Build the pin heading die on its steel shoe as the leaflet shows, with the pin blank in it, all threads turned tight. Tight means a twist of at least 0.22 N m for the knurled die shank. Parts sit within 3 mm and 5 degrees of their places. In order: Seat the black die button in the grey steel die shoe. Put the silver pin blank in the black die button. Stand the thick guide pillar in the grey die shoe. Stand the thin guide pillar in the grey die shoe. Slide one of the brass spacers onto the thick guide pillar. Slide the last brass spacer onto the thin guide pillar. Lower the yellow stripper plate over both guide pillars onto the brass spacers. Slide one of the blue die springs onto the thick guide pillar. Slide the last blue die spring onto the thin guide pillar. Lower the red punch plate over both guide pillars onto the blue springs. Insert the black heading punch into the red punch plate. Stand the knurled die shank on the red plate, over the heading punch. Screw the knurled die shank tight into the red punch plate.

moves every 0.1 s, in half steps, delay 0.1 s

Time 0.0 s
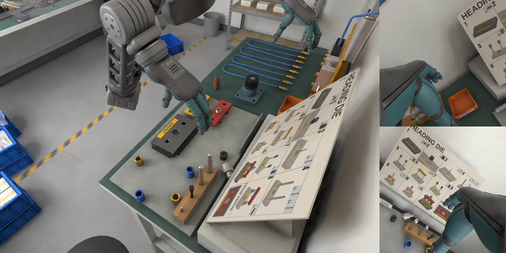C547 R495591338500600499583500445096t515488623i521606624m504606625r487607622e443616389 L580591417500600499417501556096t515512623i521394624m504394625r487393622e611551507

hold
R500496500 L500496500
R500488500e500488500 L500488500e500488500
R500478500e500478502 L500478500e500476500
R500468500e498466502 L500468500e500466500
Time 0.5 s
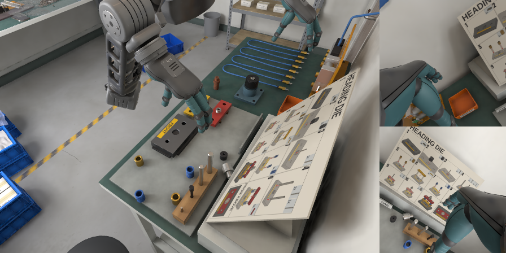C547 R495588338500600499583500445096t515488623i521606624m504606625r487607622e443614388 L580589417500600499417501556096t515512623i521394624m504394625r487393622e611548507

R500460500e500460498 L500460500e500460500
R500448500e502454491 L500448500e500456500
R500450500e503454493 L500450498e500456500
R500456500e500456498 L500456500e500458500
